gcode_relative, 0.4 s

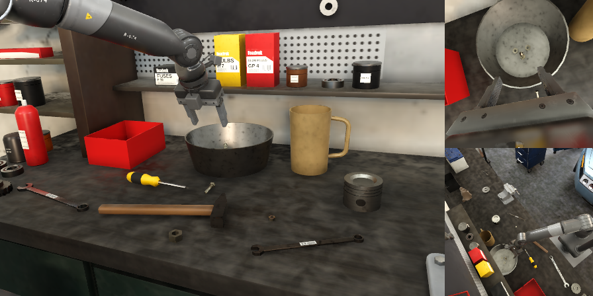R 235 717 1026, 1 47 -88, 100 -1 0, 77. Camera 659 -138 1279, -39 86 -33, 92 40 -5

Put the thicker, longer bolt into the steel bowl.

G91 G1 X-12.3 Y-35.8 Z40.0 A-0.1 B-0.2 C0.0 S110.0
